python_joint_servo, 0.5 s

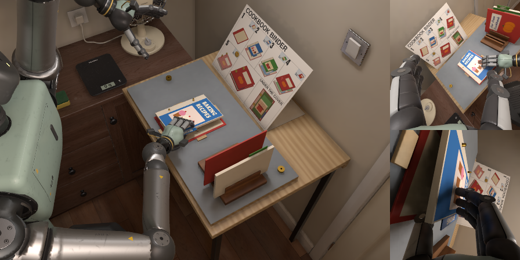R joints 65 2 -106 91 2 -37 68, 486 307 67, 47 77 -44, 10 45 89, 4, tips 0 -14 145, 23 9 145, 0 8 145, -23 7 145. L joints 160 -12 94 144 74 13 -164, 392 434 400, 75 -1 -66, -35 -86 -38, 126, tips 0 76 145, 23 -74 147, 0 -74 147, -23 -74 147. Torso joints 753. Base. Camera 461 -538 1195, 4 59 -81, 100 -7 0
right.servo_j([1.132, 0.035, -1.850, 1.590, 0.037, -0.644, 1.187])
right.gripper.move(0.004)
right.move_thumb(0.000, -0.014, 0.145)
right.move_index(0.023, 0.009, 0.145)
right.move_middle(0.000, 0.008, 0.145)
right.move_ring(-0.023, 0.007, 0.145)
left.servo_j([2.799, -0.207, 1.643, 2.508, 1.286, 0.228, -2.864])
left.gripper.move(0.126)
left.move_thumb(0.000, 0.076, 0.145)
left.move_index(0.023, -0.074, 0.147)
left.move_middle(0.000, -0.074, 0.147)
left.move_ring(-0.023, -0.074, 0.147)
torso.move(0.753)
base.move(0.000, 0.000, 0.000)

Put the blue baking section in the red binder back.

right.servo_j([1.119, 0.030, -1.858, 1.583, 0.045, -0.655, 1.178])
right.gripper.move(0.000)
right.move_thumb(0.000, 0.011, 0.132)
right.move_index(0.023, -0.003, 0.141)
right.move_middle(0.000, -0.004, 0.140)
right.move_ring(-0.023, -0.004, 0.140)
